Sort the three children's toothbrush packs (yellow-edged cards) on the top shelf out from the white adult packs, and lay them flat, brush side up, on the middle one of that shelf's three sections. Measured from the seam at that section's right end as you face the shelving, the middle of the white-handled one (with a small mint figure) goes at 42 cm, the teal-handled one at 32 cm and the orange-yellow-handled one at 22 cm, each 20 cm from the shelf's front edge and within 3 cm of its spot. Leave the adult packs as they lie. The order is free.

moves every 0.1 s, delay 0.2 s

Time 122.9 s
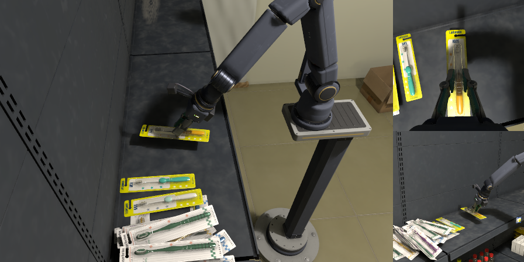C547 R484677420446584507512500599016e566581442

R495501536500497500500
R493501546500496500500
R492501551500496500500
R492501553501497500500
R492501553501496501500
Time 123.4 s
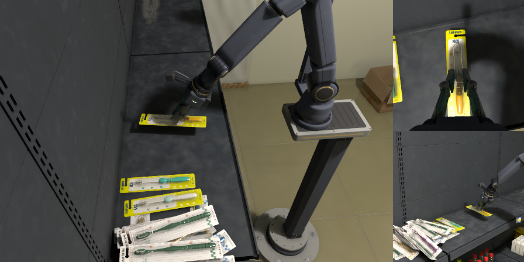C547 R481677438446584504507500600016e567581447

R493501553500496501500
R493501553500496500500
R493500554501496500500
R493500554501496500500
R493501554500496500500e502515537
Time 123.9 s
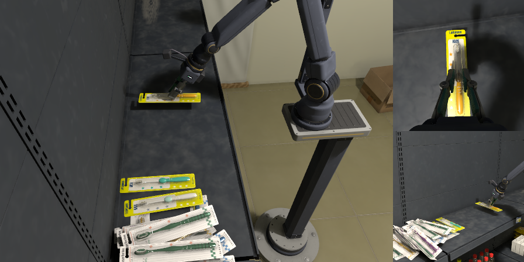C547 R477678467445584500499500600016e566583467

R493505550500497500500e497513526
R494510545501497500500e493513519
R495515533501497501500e490512513
R498521516e489510507
R500521504e489507502
